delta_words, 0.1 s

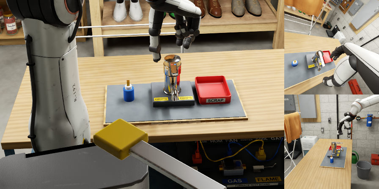R 61 609 1179, -1 100 -1, 68 1 74, 91, tips 22 11 177, 33 122 178, 9 123 178, -14 57 93, -30 55 85. Camera 858, -2 54 84, 100 3 0

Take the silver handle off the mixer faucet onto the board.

R right 4 down 13 away 35 cw 14 open 1t500500500i500500500r500500499l501500500
